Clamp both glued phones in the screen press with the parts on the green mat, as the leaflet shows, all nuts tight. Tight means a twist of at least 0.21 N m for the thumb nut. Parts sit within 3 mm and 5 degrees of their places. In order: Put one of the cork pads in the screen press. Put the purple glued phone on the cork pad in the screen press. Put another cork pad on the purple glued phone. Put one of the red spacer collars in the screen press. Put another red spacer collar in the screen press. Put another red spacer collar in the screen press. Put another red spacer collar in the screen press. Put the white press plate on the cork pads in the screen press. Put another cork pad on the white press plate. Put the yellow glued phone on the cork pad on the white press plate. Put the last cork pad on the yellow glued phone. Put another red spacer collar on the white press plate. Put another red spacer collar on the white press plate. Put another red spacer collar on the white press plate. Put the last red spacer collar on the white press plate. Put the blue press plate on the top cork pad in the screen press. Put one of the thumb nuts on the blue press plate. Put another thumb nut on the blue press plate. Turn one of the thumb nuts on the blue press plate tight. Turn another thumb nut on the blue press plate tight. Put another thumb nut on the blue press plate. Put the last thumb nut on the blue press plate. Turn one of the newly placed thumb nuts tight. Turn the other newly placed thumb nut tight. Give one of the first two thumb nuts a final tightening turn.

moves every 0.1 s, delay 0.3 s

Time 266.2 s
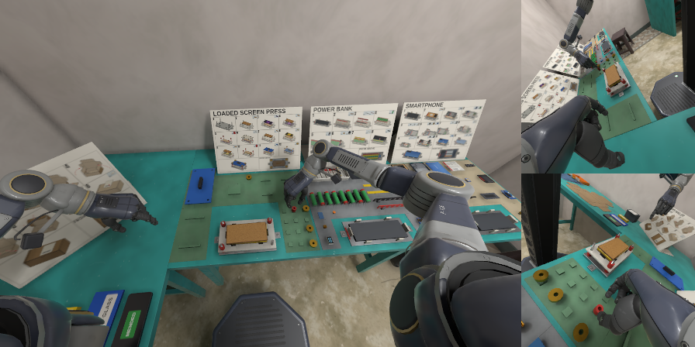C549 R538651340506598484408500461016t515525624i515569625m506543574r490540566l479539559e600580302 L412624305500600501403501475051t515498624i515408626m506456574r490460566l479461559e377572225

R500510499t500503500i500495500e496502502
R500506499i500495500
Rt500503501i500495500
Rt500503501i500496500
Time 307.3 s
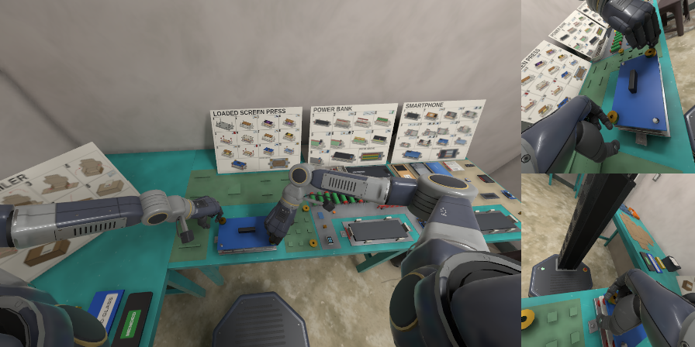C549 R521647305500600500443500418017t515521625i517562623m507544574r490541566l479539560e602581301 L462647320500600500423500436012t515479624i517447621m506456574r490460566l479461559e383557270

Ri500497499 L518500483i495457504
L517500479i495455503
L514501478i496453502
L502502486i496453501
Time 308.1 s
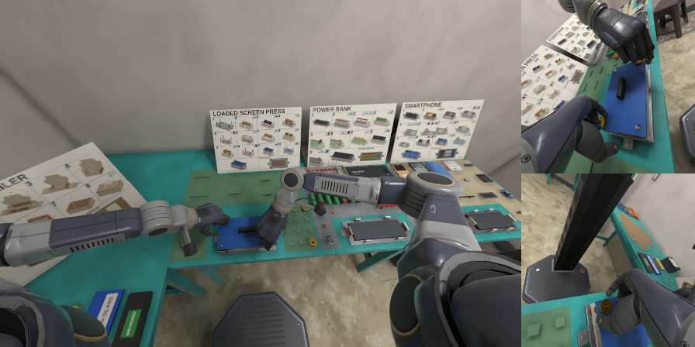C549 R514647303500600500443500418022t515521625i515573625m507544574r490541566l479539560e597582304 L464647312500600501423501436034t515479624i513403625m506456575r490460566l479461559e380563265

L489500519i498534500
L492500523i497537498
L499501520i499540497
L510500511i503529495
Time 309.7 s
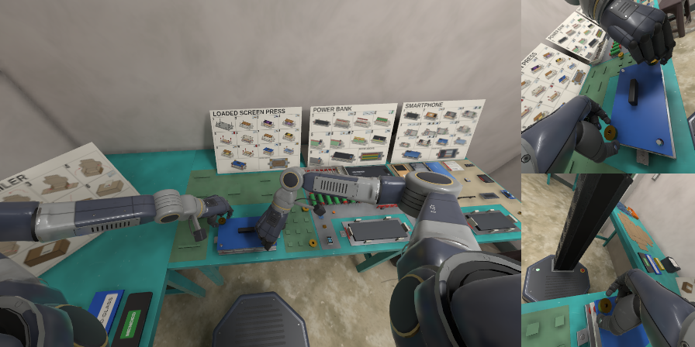C549 R514647303500600500443500418022t515521625i515573625m507544574r490541566l479539560e597582304 L469648321500600500423500436021t515479624i515430625m506456575r490460566l479461559e385561275

Li499498501
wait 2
R500500500500501500500t500506499i500493500 L500500499500501500500t500495500i500507499
R500501499500502500500i500490500 L500500499500502500500
Rt500505500i500494500 Li500507499
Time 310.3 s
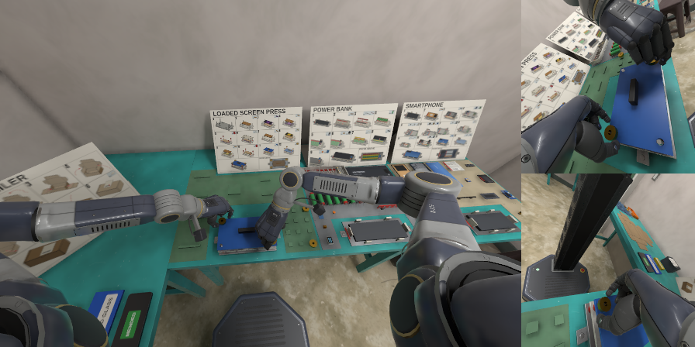C549 R514647303500600500443500418022t515521625i515573625m507544574r490541566l479539560e597582304 L469648321500600500423500436022t515479624i515427626m506456574r490460566l479461559e385561274

Rt500504500i500496500 L501500499i501503499
Rt500501500i499500500 Lt501491498i502510498m500500498r500500498l500500499
R501500499500501500500t501507498i501492498m500500499l500500499 L501500498500502500500t501483495i503518495m500500497r500500497l500500497
R500500499500507500500t502515496i503484495m500500497r500500497l500500497 L501500497500507500500t502478493i504523493m500500497r500500497
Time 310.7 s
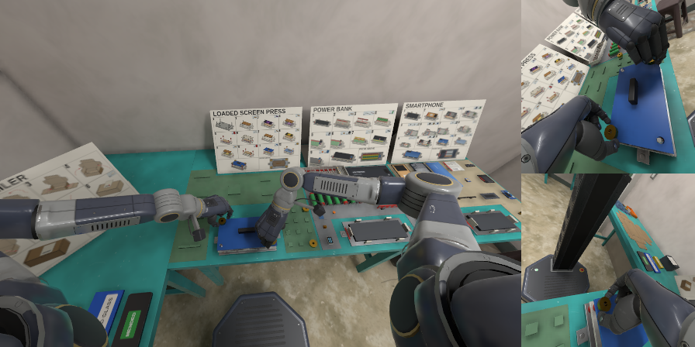C549 R514648303500600500441500419014t515526624i515566625m507544574r490541566l479539560e597582303 L469648321500600500422500437018t515476625i514430625m506456574r490460566l479461559e386560275

R500500499500513500500t502521493i504478492l501500497 L502500497500513500500i504522493m500500497r500500497l501500497e514474518
R501500499500515500500m500500497r500500497 L503500498500515501500i504522493m500500497r500500497l501499498e511484514
R502500499500516501500t502521493i502479492m500500497r500500497l501501498 L504499497500516500500t501480494i504523493m500500497r500500497l501499498e500510500
R501500499500516501500m500500497l501500498 L505499495499517500500t501480494m500500497r500500497l500500498e492531490
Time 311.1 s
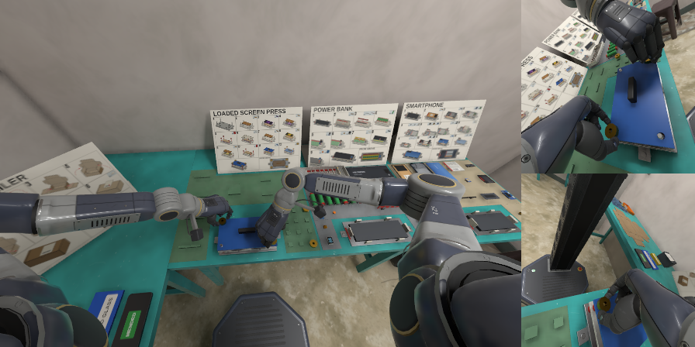C549 R514648303500600500436500424011t515527624i516563625m507544572r490541564l478539558e599582302 L469648321500600500418500443014t517473624i515432625m506456571r490460563l479461557e387557277

R500500500501518500500t505521494m500500497r500500497l500500498 L505499493499520500500t502480494i504521493m500500497r500500497l500500498e492534489
R501500500501524500500m500500497r500500497l500500498e514497487 L505499491498526500500t503481494m500500497l500500498e499532496
R501500500500529500500 L505499490498530500500t504482495i504521493m500500497r500499498l500499498e505529503
R501500499500530500500i503480493m500500497r500501497l500501498 L506499488498532500500m500500497e509523509
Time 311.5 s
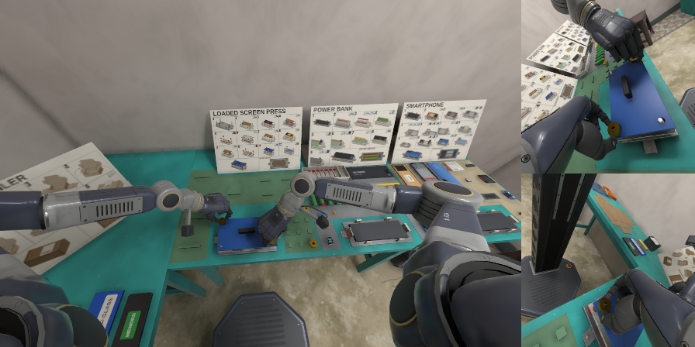C549 R514648302500600499419499441010t513528624i515562625m507544568r490540561l479540555e604583297 L468648322499600502407500463008t513469623i515436625m506456567r490460560l479460554e387558276

R502500499501531500500 L505499486497533500500i503520493m500499498l500499499e513514516
R502500499501531499500e511501484 L503499484496534500500t502511504i500497501m500499501r499499501l500500501e515510520
R501500498501531499500t507521494m500501498r500501499l500501499 L501500483496534501500t502516505i499493502m500501508r500501506l500502506e518508521
R501500498500531500500t508519494i503480493l500501499 L498500489498533501500t506517505i499492502m500501508r500501506e519504522
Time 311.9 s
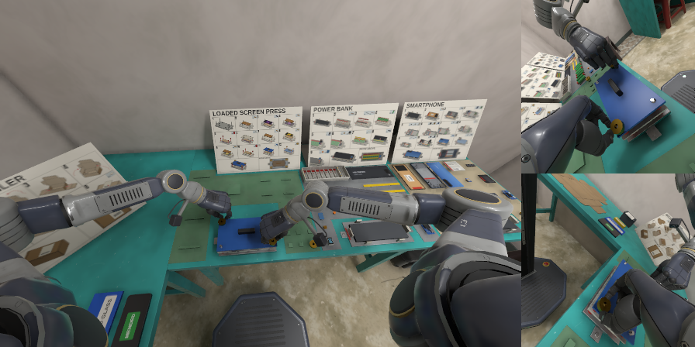C549 R514648302500600499402499480010t512528624i515563625m507544565r490541558l479540553e611581290 L469648323500600504400500504000t513457620i516442624m506456563r490459557l479459552e388569276

R501501499500531500500t510518494i503481493r499501499 L498500494499532500500t510511503i499496501e521502523
R500501500500531499500t511517495i503482494r499501499 L499501497499531501500t511504501m500500502r500500502e523501523
R500500500500532499500 L500501499500531501500t507499500m500500502r500500502l501500502
R501500500500532499500t512520494i503482494 L500502499500532501500t504497500m500500502r500500502
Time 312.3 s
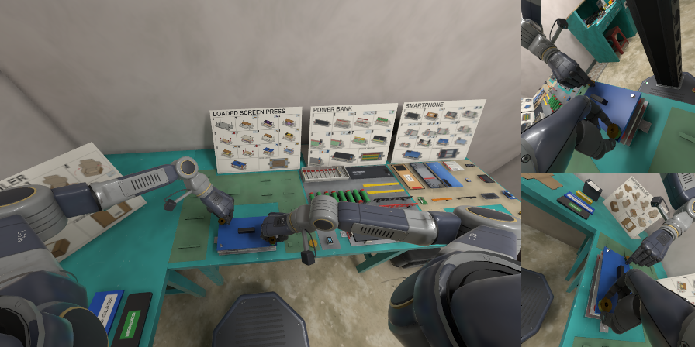C549 R514648303499600500403499526010t510529623i515563625m507545563r490542556l478542551e615585283 L469647321500600501414500551013t511474625i515436626m506457570r490460563l478461557e395572286

R501500500500532499500t512521493i502481493r500501500 L499502499500531501500t498494499i500501500m500500502r500500502e526497521
R501500499500532499500 L499502499500531501500t496493499m500500502l500500501
R501500499500530499500t513522493e472534479 L499502499500529501500t495493499m500499502
R498500497500523500500i503481493 L499502499500523501500t497494499i500502500
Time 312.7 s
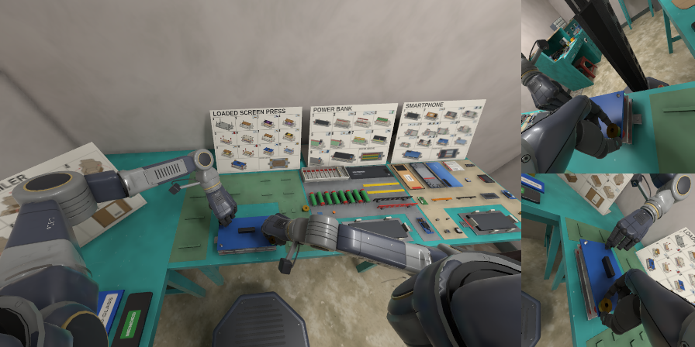C549 R513648303499600500426500567011t509528623i516563625m507545563r490543556l478542551e611603269 L469647321500600500447500585015t520476626i515435626m506457572r490460565l479461559e404573295

R497500496500515500500t513520494 L497502498500516500500t497494498i500503499
R496500496499507500500 L497502498501508500500
L497502499501503501500t499494499i501504499
Rt515520494i503483494 Lt501495499
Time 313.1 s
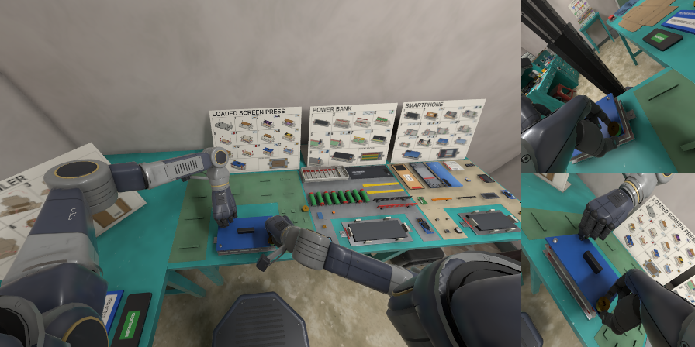C549 R514648304499600501458499591009t510529623i515562625m507545563r490543556l478542551e599617260 L469647321500600500482500598011t515471625i515435626m506456574r490460566l479461560e413571301

Lt502496499i501505499
Rt510512497i501489497 Lt501498499i500504499
R495499496t502503499i500497499 L496501499t500499500i500501500
Rt500499500i500501500 Lt500501500i500499500
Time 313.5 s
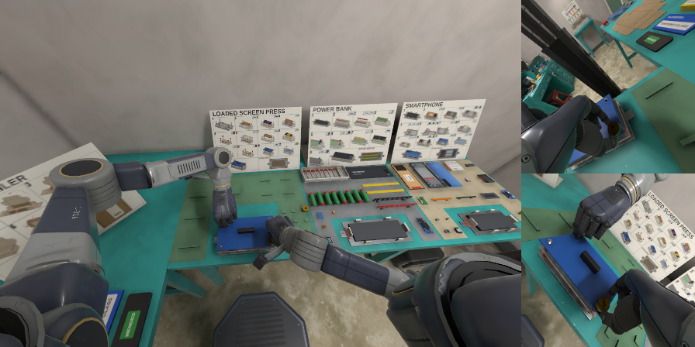C549 R514648304500600500461500592009t510529623i516562625m507545563r490543556l478542551e597619260 L469647321500600500486500599009t513469624i515435626m506456575r490460566l479461560e415571302

Rt500498500i500502500 Lt500502500i500497500
Rt501497500i500503500 Lt500504500i500496500
Rt502495500i500505500m500500501r500499501l500500501 Lt501506500i500494500
Rt504495501i500506500m500499505r500498503l501498503 Lt502508500i500492500
Rt504497501m500499506r500499503l501497504 L499500499t502505500i500492500
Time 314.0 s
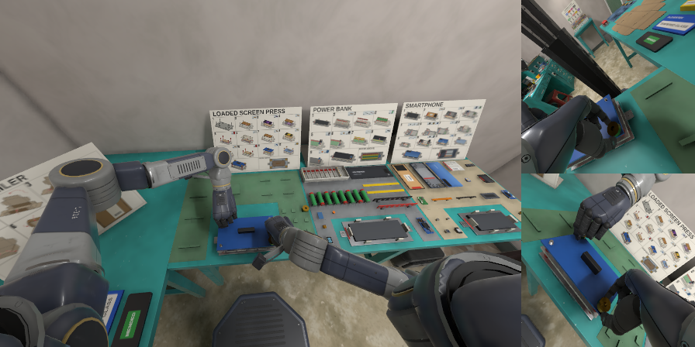C549 R514648303499600500461500592013t509527623i515565625m507545563r490543556l478542551e597619260 L469647321500600500486500599011t512471624i515434626m506456575r490460566l479461560e415571302

Rm499500506r500499506l501497504
Rt502500500m499500506r500499505l500499504
Rm500500505r500500504
R501499498m500499503r500500502l500501503
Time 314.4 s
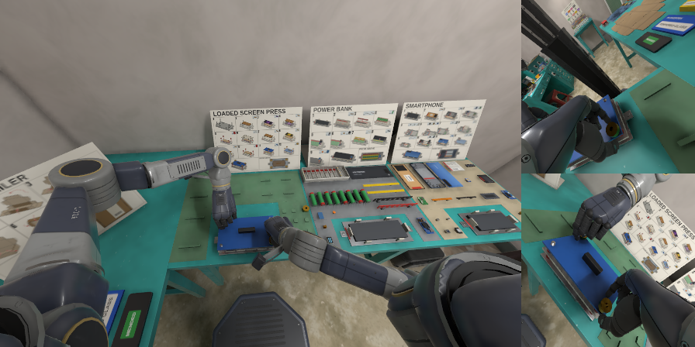C549 R514648303500600500461500592021t512521624i515571625m507544567r490541559l479540554e597619260 L469647321500600500486500599022t514479624i515427625m506456575r490460566l479461560e415571302

Rt501500500m500500502r500500502l501500502 Li500500499
R501500498 Li500501500
Li500502500
Rr500499501 Li500502500
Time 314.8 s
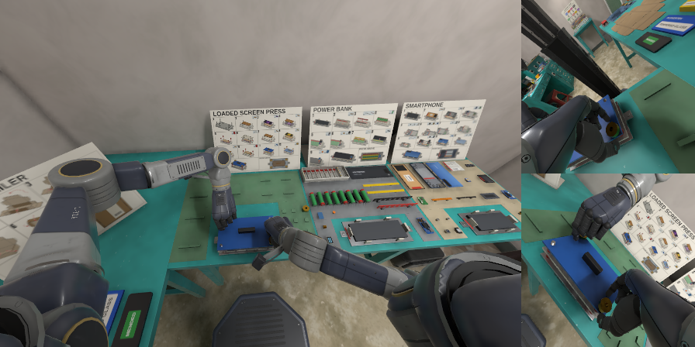C549 R514647303500600500461500592021t514522624i515572625m506544573r490541564l478539558e598619260 L469647321500600500486500599023t514479624i515425625m506456575r490460566l479461560e415571302

L500500499i500503500
R500499499501493500500r500500501 L500500499500494500500e496499498
R500499499501482500500 L500500499500485500500
R500500499500469500500 L500500500500474500500e481502488
